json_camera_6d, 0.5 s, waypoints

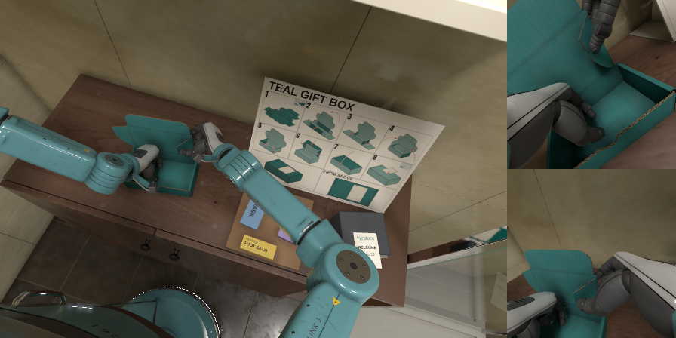R -174 -66 768, -81 15 57, 14 -89 44, 17, tips 16 23 124, 15 67 125, 7 43 74. L -271 7 838, 2 45 89, -16 88 -44, 12, tips 15 -27 124, 15 -66 125, 6 -43 74. Base. Camera 797, 8 -43 -90
{"right": {"position": [-0.174, -0.066, 0.768], "rotation": [-0.570, -0.431, -0.700, 0.137, -0.890, 0.436], "gripper": 0.017, "thumb": [0.016, 0.023, 0.124], "index": [0.015, 0.067, 0.125], "middle": [0.007, 0.043, 0.074]}, "left": {"position": [-0.271, 0.007, 0.838], "rotation": [0.987, 0.132, -0.093, -0.160, 0.882, -0.443], "gripper": 0.012, "thumb": [0.015, -0.027, 0.124], "index": [0.015, -0.066, 0.125], "middle": [0.006, -0.043, 0.074]}, "base": [0.000, 0.000, 0.000]}

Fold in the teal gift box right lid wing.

{"right": {"position": [-0.175, -0.065, 0.769], "rotation": [-0.568, -0.435, -0.698, 0.139, -0.887, 0.440], "gripper": 0.013, "thumb": [0.016, 0.023, 0.124], "index": [0.015, 0.058, 0.125], "middle": [0.007, 0.043, 0.073]}, "left": {"position": [-0.274, 0.011, 0.846], "rotation": [0.988, 0.132, -0.085, -0.156, 0.875, -0.458], "gripper": 0.018, "thumb": [0.015, -0.027, 0.125], "index": [0.013, -0.078, 0.126], "middle": [0.006, -0.043, 0.074]}, "base": [0.001, 0.000, 0.000]}
